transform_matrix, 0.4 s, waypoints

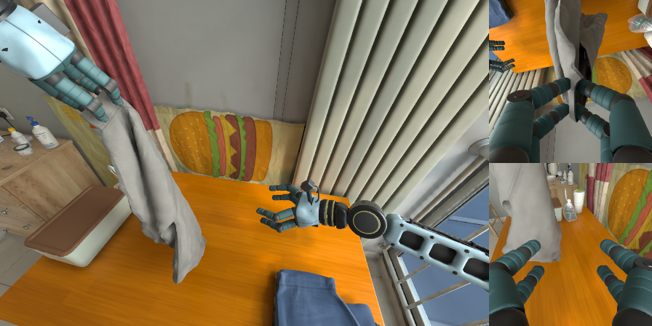R 456 -13 340, 31 89 -35, 94 -33 0, 69, tips 19 -43 131, 19 43 131, -19 43 131, -19 -43 131. L 398 285 624, 43 -14 -89, 33 94 1, 0, tips 18 10 129, 19 -6 128, -19 -8 129, -19 8 129. Base. Head 8 40. Camera 138 13 749, 76 11 -64, 14 -99 0
right matrix: 0.116 0.945 0.306 0.456 0.326 -0.327 0.887 -0.013 0.938 -0.003 -0.346 0.340; gripper: 0.069; thumb: 0.019 -0.043 0.131; index: 0.019 0.043 0.131; middle: -0.019 0.043 0.131; ring: -0.019 -0.043 0.131
left matrix: -0.838 0.331 0.434 0.398 0.297 0.944 -0.145 0.285 -0.457 0.008 -0.889 0.624; gripper: 0.000; thumb: 0.018 0.010 0.129; index: 0.019 -0.006 0.128; middle: -0.019 -0.008 0.129; ring: -0.019 0.008 0.129
base: 0.000 0.000 0.000
head: 0.139 0.697

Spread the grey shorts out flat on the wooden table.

right matrix: 0.115 0.945 0.306 0.456 0.326 -0.327 0.887 -0.013 0.938 -0.002 -0.346 0.340; gripper: 0.070
left matrix: -0.874 0.115 0.473 0.401 0.105 0.993 -0.047 0.277 -0.475 0.009 -0.880 0.632; thumb: 0.019 -0.008 0.120; index: 0.019 0.018 0.113; middle: -0.019 0.018 0.112; ring: -0.019 -0.019 0.112
head: 0.137 0.697
